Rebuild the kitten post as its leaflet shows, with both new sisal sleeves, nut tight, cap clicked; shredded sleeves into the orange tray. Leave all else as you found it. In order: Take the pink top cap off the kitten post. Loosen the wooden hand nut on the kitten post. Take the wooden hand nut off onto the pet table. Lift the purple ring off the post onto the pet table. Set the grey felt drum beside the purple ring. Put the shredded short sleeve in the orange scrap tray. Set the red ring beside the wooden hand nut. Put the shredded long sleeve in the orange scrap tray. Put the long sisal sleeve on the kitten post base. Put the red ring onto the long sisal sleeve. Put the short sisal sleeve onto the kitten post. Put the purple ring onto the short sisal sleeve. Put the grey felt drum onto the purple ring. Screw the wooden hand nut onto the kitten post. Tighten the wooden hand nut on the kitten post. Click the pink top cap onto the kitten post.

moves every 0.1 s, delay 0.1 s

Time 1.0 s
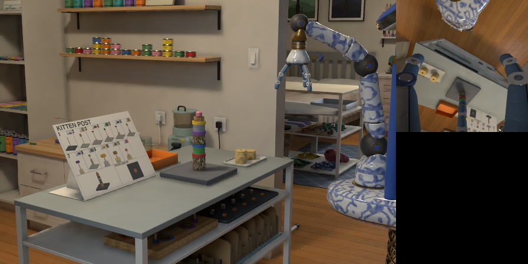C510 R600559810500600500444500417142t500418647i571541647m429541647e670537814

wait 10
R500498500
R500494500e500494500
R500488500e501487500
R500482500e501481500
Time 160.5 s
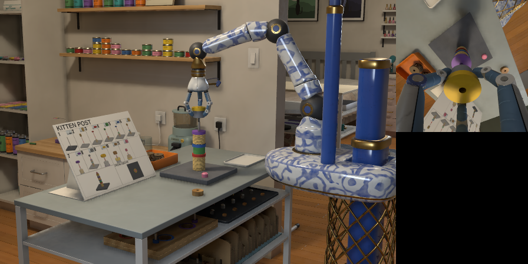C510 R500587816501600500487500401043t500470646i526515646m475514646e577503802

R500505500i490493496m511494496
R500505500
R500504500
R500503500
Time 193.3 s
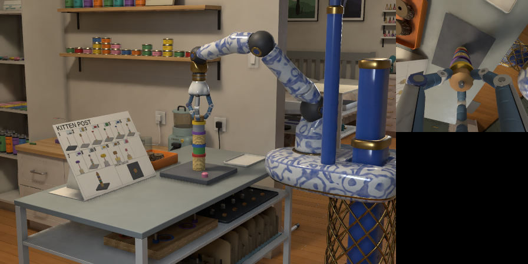C510 R500590816500600500577500436037t500472646i521513645m476513646e557514760

hold
Ri490495496m512490495
hold
Rt500508498i492495497m510492496
R500501500500499500500t500503499i497498499m504496498
R499502500500497499500t500499500i501500500m499500500
R499502500500497499500i501501500m499501500
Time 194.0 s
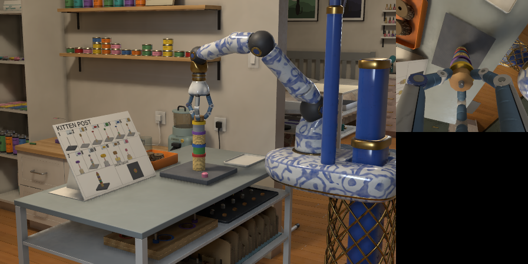C510 R500590816500600500578500437038t500472646i522513646m475513646e557514760

R499501500500496500500t500498500i501501500m499501500
R500500500499478500500t500498500i501501500m498501500
R501500500499455500500t500497500i502501500m497501500
R500499500499443501500t500498500i502501500
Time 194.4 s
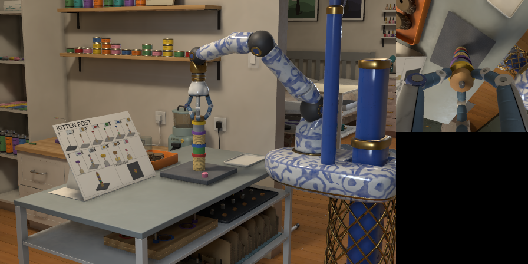C510 R500591816501600500591499458043t500469646i524515646m474514646e559512763

R500499500499441501500t500499500
R500499500499441501500t500499500i504501500m499501500
R500499500499441501500m499502500
R500499500500441501500t500499500
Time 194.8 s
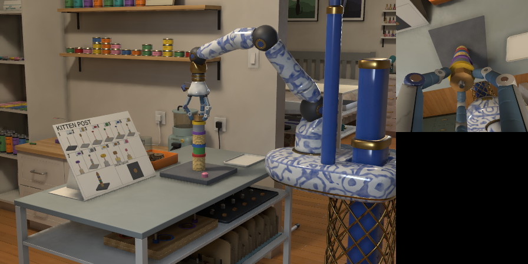C510 R500591816501600500590499544048t500468646i527516646m471515646e563508769

R500499500500441501500e506495510
R500500500499441500500
R500500500499441500500
R500499501499442500500t500499501i501500501
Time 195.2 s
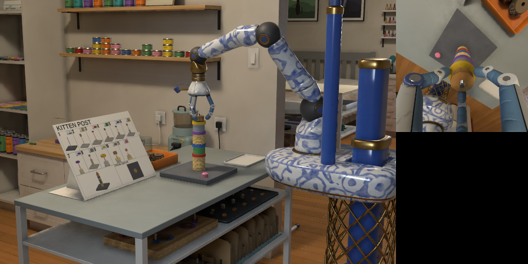C510 R500591816501600500522500598050t500467646i529517646m471517646e566506774

R500499500499441500500
R500500500499441500500
R500499500499441501500
R501499500499441501500
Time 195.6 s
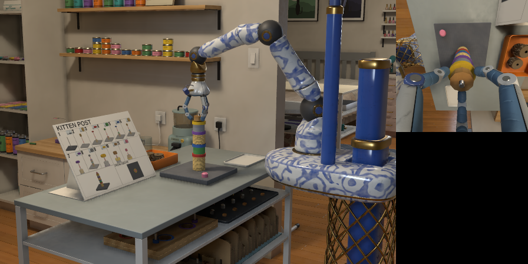C510 R500591816501600500438500579052t500466647i530517647m471517646e569504779

R500500500499441500500
R500500500500441500500
R500500500500441500500e502499505
R501499500499441500500
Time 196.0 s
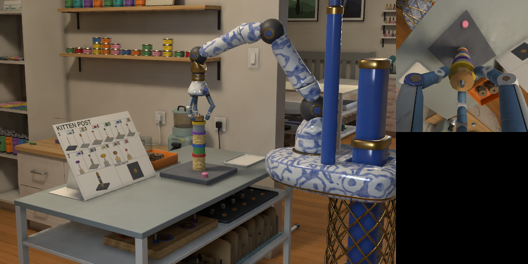C510 R500591816500600501400500501052t500466647i530517647m471517646e570503783

R500500500499441500500
R500500501499441500500
R500499500500441500500
R500499500500441500500
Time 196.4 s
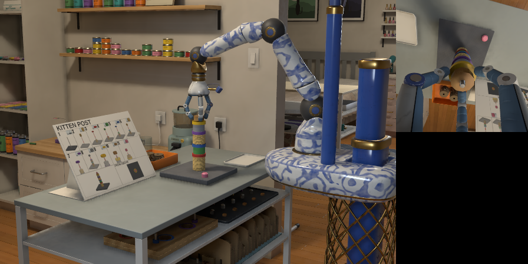C510 R500591816501600500436500423052t500466647i530517647m471517646e572503787

R500500500499441500500
R500500500499441500500
R500500500500443500500
R501499500500461500500
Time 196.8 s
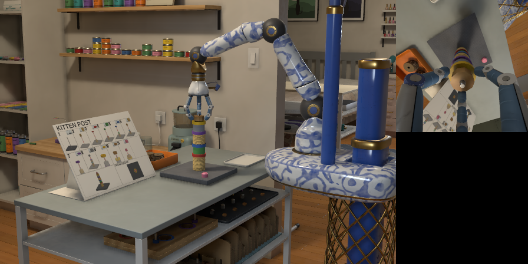C510 R500591816501600500520500402052t500466647i530517647m471517646e573503791

hold
R500500500500497500500
R500500500500500500500
Rt500503500i498499500m501500501
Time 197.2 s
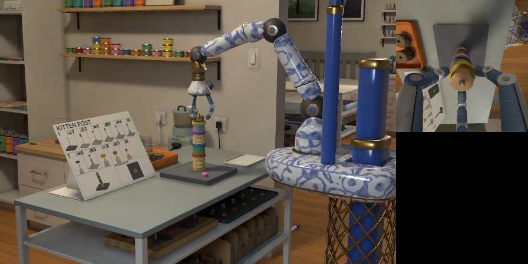C510 R500591816501600500543500410052t500466647i530517647m471517646e573503791

R500500500500502500500t500508500i493496500m506497501
R500500500500502500500t500506500m507496501
R500500500500502500500t500505498i494497498m505497498
R500500500500504500500t500508497i490494496m510494496
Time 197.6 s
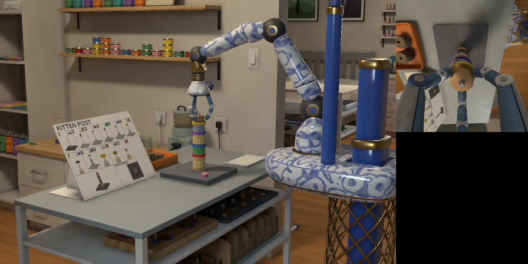C510 R500591816501600500541500409041t500472647i525514647m475515647e573503791

R500500500500522500500t500511496i487493494m512493494
R500499500500544500500i487493495e497500491
R500499500501556500500t500511496i486492494m512492495
R500499500501559500500i486492494
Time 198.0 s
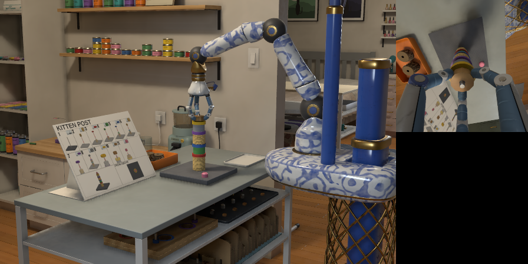C510 R500591816501600500498500400038t500474646i524513646m477514646e572503788

R500499500501559500500
R500499500501559500500
R500499500501559500500
R500499500500559500500
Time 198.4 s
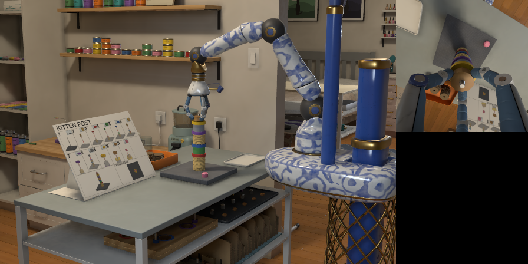C510 R500591816501600500421501439038t500474646i524513646m477514646e571503785

R500500500500559500500
R500500500501559500500e495502489
R500499501501559500500
R500500501501559500500
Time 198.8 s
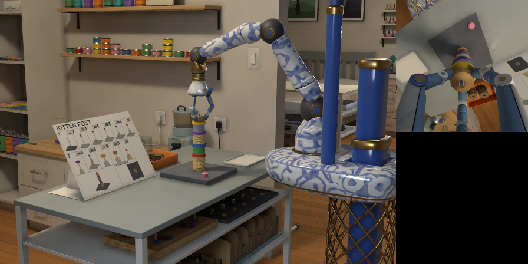C510 R500591816501600500403501523037t500473646i524513646m477514646e569504781

R500500501501559500500
R500500500501559500500
R500500500501559500500e494503488
R501500500501559499500
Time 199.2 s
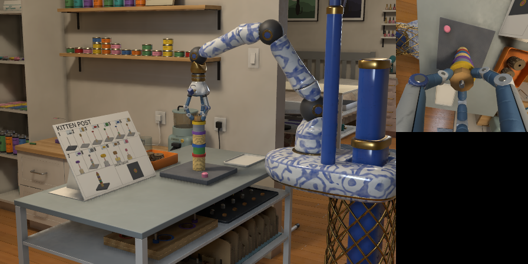C510 R500591816500600500456500590037t500473646i524513646m477514646e567505777

R501500500501559499500m510492495
R501500501501559500500
R501500501501559500500
R501500500501559500500e492507485
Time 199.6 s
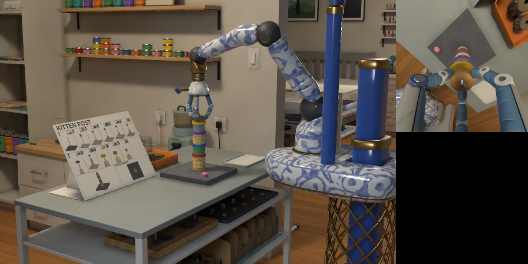C510 R500591816501600500542500591037t500473646i524513646m477513646e565506772

R501500500501559499500
R501500500500559499500
R501501500500559499500
R501501500501559499500
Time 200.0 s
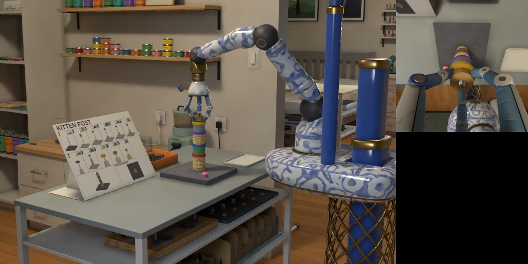C510 R500591816501600500594499535037t500473646i523513646m477513646e562509768

R501501500501559499500
R501501500501557499500e488513484
R500501500500539499500
hold
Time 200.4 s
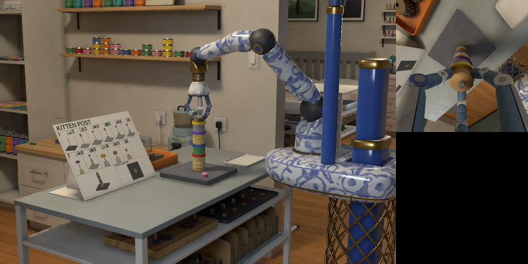C510 R500591816501600500583500444037t500473646i523513646m476513646e557514760

R501501500500503500500
hold
hold
R500500500500498499500t500509497i489493496m510494496
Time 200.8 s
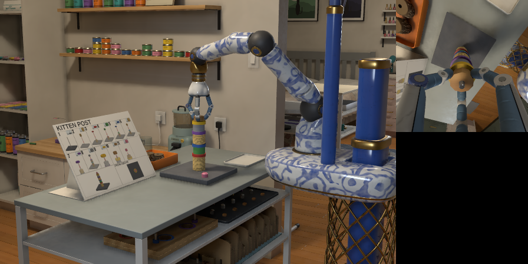C510 R500591816500600500579500438037t500473646i523513646m476513646e557514760

R500500500500497499500t500504499i495497499m504497499
R500501500500497500500t500499500i501500500m500501500
R500501500499493500500i501500500m499501500
R500501500499474500500t500498500i502500500m499501500
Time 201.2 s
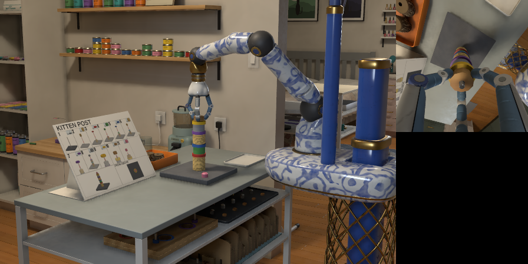C510 R500591816501600501581500442040t500472646i524514646m475513646e557514761

R500500500499453500500t500498500i502501500m498501500
R501499500499442501500t500496500i503502500m497502500
R500499500499440501500
R500499500499440501500
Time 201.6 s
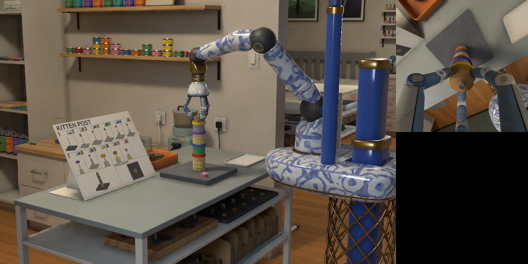C510 R500591816501600500600499496044t500469646i526515646m473514646e560511765

R500499500500441501500t500499500i502501500m499501500
R500499500500441501500t500499500m499501500e507494510
R500499500499441500500
R500499500499441500500t500499500
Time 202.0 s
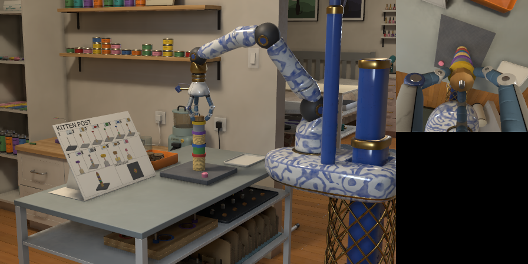C510 R500591816501600501556499583050t500467646i529517647m471516646e565507772

R500499501499441500500
R500499500499441500500
R500500500499441500500
R501500500499441501500
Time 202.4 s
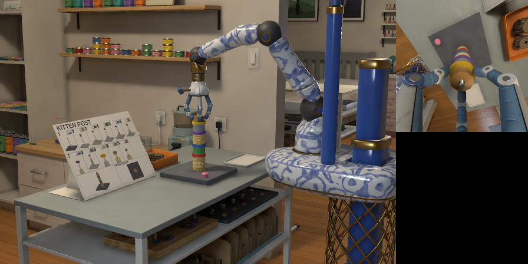C510 R500591816501600500471500596051t500466646i529517647m471516646e567505778

R501499500499441501500
R500499500499441500500
R499500500499440500500e502499507
R500500501499441500500
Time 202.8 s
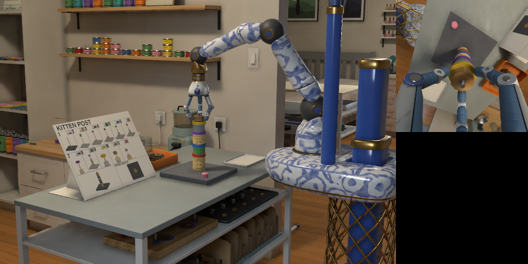C510 R500591816501600500407501537051t500466646i529517647m471517646e570503782

R500500500500441500500
R500500500500441500500
R500500500499441500500
R500499500499441500500
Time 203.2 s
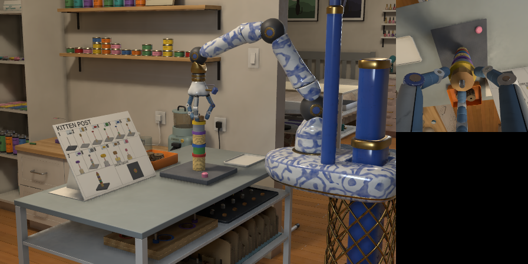C510 R500591816501600500413501451051t500466646i529517647m471517646e571503786

R501499500500441500500
R500499500500441500500
R500500500499441500500
R500500500499440500500e502500505
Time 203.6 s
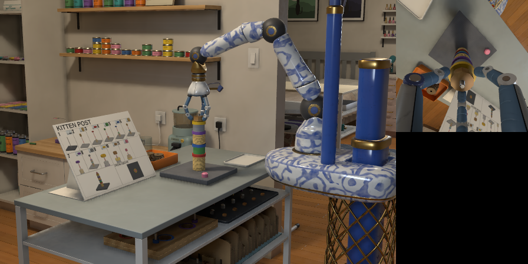C510 R500591816501600500483501401051t500466646i529517647m471517646e572503790

R500499500499445500500
R500499500500466500500
R501500501500488500500
hold
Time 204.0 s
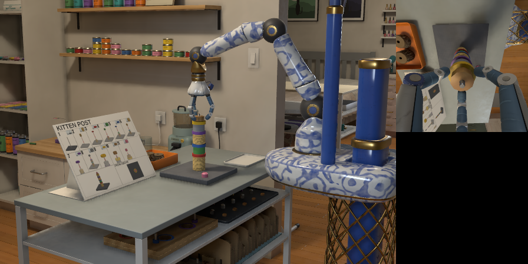C510 R500591816501600500545500411051t500466646i529517647m471517646e573503791

hold
R500500500500501500500t500502500i498499500m502499500
R500500500500502500500t500508500i493496500m507496500
R500500500500503500500t500503500i498499500m502499500
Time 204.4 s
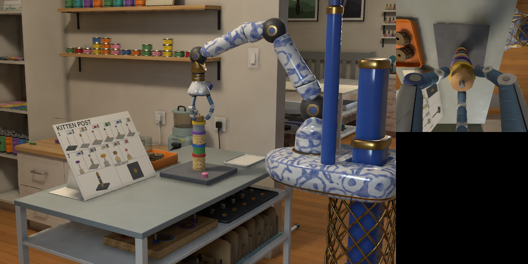C510 R500591816501600500545500411049t500467646i528516647m472516646e573503791

R500500500500507500500t500504499i494497498m506497498
R500500500500526500500t500506497i490494496m510494496
R500500500501547500500t500510496i486492494m514492494
R500500500501557500500t500509497i487493495m512492495
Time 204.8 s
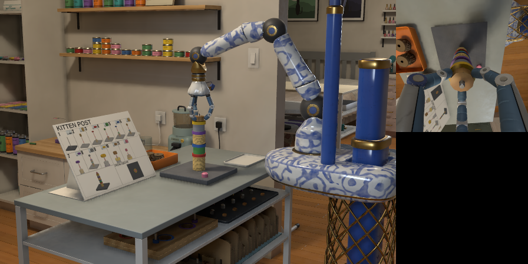C510 R500591816501600500518500402039t500472645i524513646m476514645e572503789

R500500500501559500500m511493496
R500500501501559500500
R500500501500559500500
R500500501500559500500e496501490
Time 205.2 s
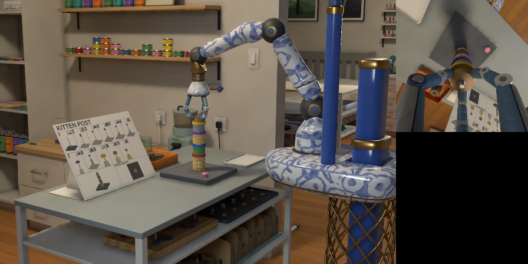C510 R500591816501600500436501423038t500473645i524513646m477514645e571503786

R500500501501559500500
R500500500501560500500
R501500500501560500500
R501500500500559499500
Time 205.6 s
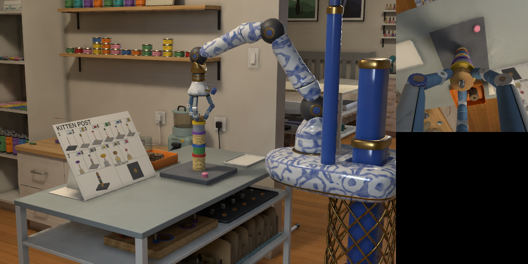C510 R500591816500600500400500502038t500473645i524513646m477514645e570503782

R500500501500559499500
R500500501501559500500e495503488
R501500500501559500500
R501500500501559500500i487494495m509492496
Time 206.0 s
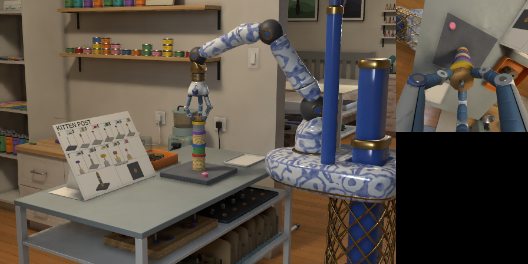C510 R500591816501600500438500579038t500473646i524513646m478514645e568504778

R500501500501559499500
R500501500501559499500
R501501500501559500500
R501501500501559500500e493505485
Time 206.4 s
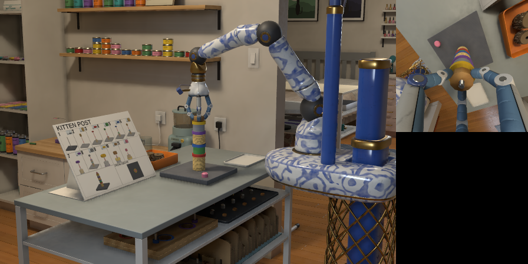C510 R500591816501600500522500598037t500472646i523513645m477513646e566506774

R500501500501559500500
R500501500501559499500
R501501500500559499500
R500501500501559499500
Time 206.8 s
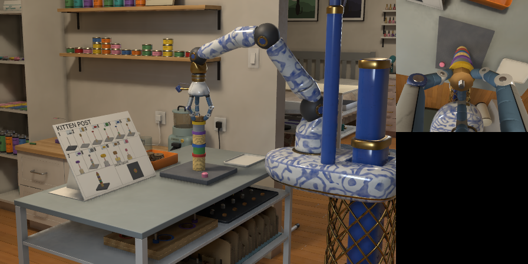C510 R500591816501600500590499544037t500472646i523513645m477513646e562509768

R500501500501559499500
R500501500501559500500e489513483
R500501500501555500500
R500501500501534499500i489492495m511493495
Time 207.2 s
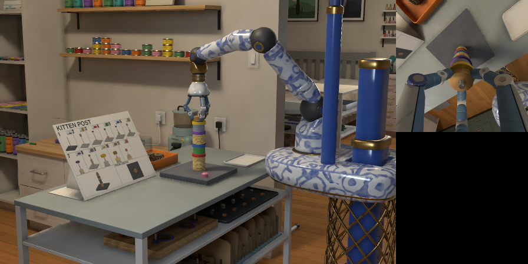C510 R500591816500600500595500469038t500473645i523514645m477513646e559512763

R500501500500512499500
hold
hold
R500501501500499500500t500507498i492494497m508495497
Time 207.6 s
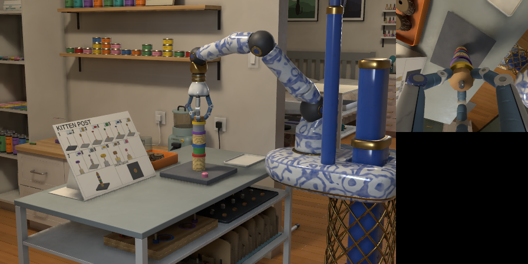C510 R500591816501600500581500441037t500473645i523513645m477513645e558514760

R500501501500498500500t500502499i497498499m503498499
R500501500500497500500t500499500i501500500m499500500
R500501500500493500500t500498500i501500500m499501500
R500501500499475500500t500498500i502500500m499501500
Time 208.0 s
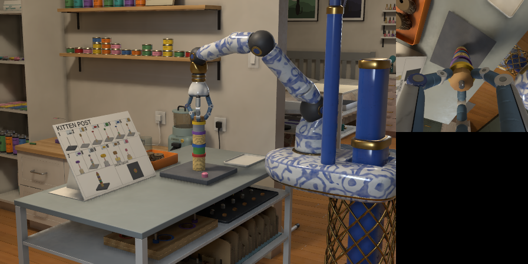C510 R500591816500600500583500444040t500471646i524514646m476513646e558514761

R500500501499455500500t500498500i502501500m498501500
R500499501500446500500t500498500i502501500m498501500
R500499500500445501500t500499500
R500499500499445501500t500499500i502501500m498502500
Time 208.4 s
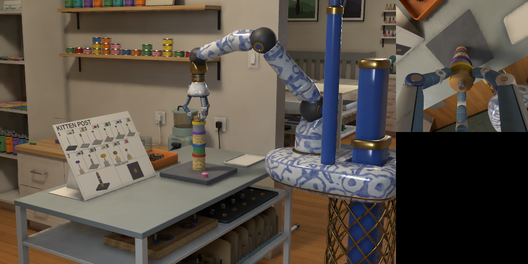C510 R500591816501600500600499507045t500469646i526515646m474515646e561510766

R500499500499444500500t500498500i502501500
R500500500499444500500t500498501m498502501
R500500500499445500500i502501501
R500499500499445501500t500499501e506495509
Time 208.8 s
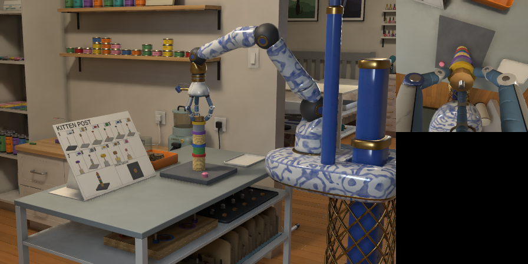C510 R500592816501600500562499579049t500467646i528516646m472516646e565507773

R500499500499445501500m499500500
R500499500500444500500
R500499500499444500500
R500500500499445500500
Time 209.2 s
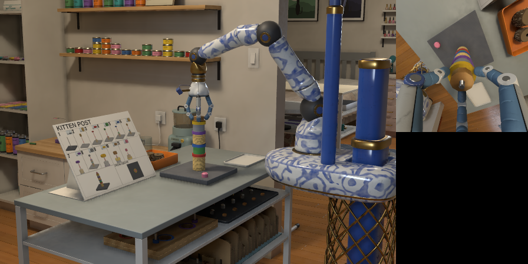C510 R500591816501600501483500598051t500466647i529517647m471517647e567505777

R500500500499445501500
R501500500499445500500
R501499500499445500500
R500499500499445500500
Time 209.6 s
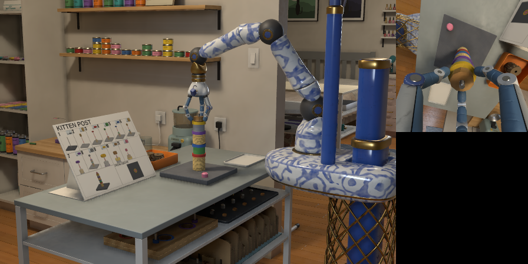C510 R500591816501600500416501554051t500466647i530517647m471517647e569504781

R500500501500445500500
R500500501500445500500e502499505
R500500500499444500500
R500500499499444500500
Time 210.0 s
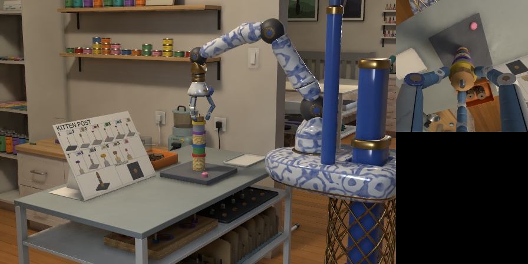C510 R500591816501600500404501474051t500466647i530517647m471517647e570503784

R500499500499445500500
R500499500499445500500
R500500500500445500500
R500500500500444500500
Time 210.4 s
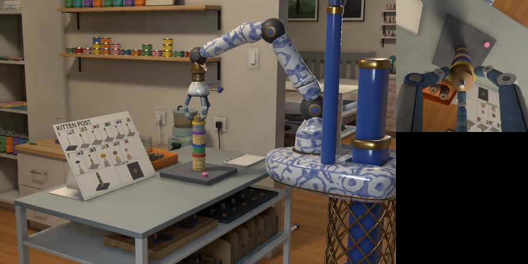C510 R500591816501600500455500411051t500466647i530517647m471517647e572503788

R500499500499444500500
R500499500499445500500
R500500500500449500500
R500500500500468500500e501500501
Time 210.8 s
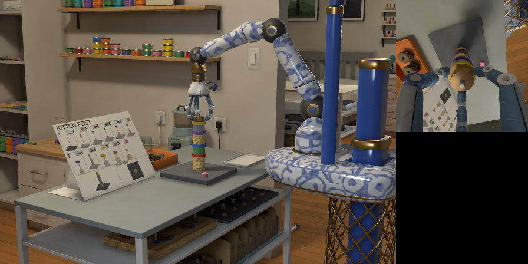C510 R500591816501600500535500406051t500466647i530517647m471517647e573503792

R500500500500488500500
hold
hold
R501499501500502500500t500503500i497499500m503499500
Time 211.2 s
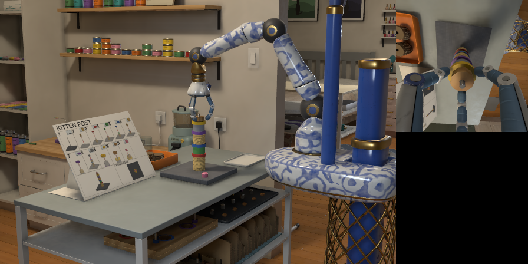C510 R500591816501600501553500415051t500466647i530517647m471517647e573503791

R501499501500503500500t500509500i492496500m507496500
R500500500500503500500t500512500i489494500m510494500
R500500500500506500500t500512500i489494500m510494500
R500500500500525500500t500502499i494496499m502499499
